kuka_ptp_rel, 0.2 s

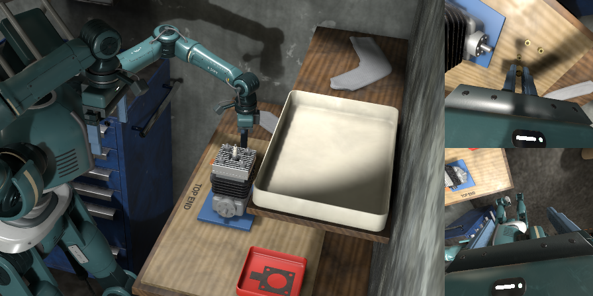R joints 164 32 -117 89 -31 110 -128, 311 -167 527, 0 0 -100, 0 -100 0, 110. L joints 108 70 -117 93 -85 79 37, 457 426 127, 2 0 -100, -27 96 0, 13. Torso joints 421. Base. Camera 799 -1071 1240, -21 77 -60, 96 29 3

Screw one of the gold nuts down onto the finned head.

L: PTP_REL {A1 2.06, A2 -0.86, A3 2.10, A4 3.03, A5 0.72, A6 3.64, A7 25.35}
L: GRIP(0.4)
